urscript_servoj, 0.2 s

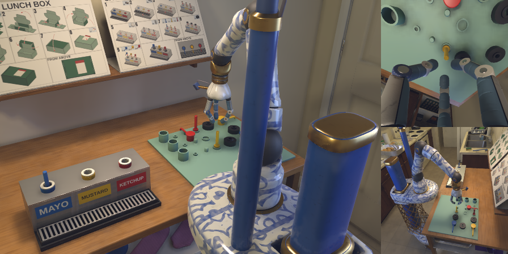R joints 35 22 15 109 -7 50 71, 457 -158 142, 0 1 -100, 4 -100 -1, 26, tips 0 -21 146, 18 11 147, -18 10 147. Torso joints 577. Base. Camera -550 630 790, 73 -49 -47, -54 -84 2
servoj([0.6067, 0.3905, 0.2696, 1.9011, -0.1189, 0.8700, 1.2466])
rq_move(209)
set_thumb([0.000, -0.021, 0.146])
set_index([0.018, 0.011, 0.147])
set_middle([-0.018, 0.010, 0.147])
set_torso([0.577])
set_base([0.000, 0.000, 0.0000])

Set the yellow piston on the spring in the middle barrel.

servoj([0.6089, 0.4085, 0.2601, 1.9021, -0.1282, 0.8463, 1.2419])
rq_move(208)
set_index([0.019, 0.010, 0.146])
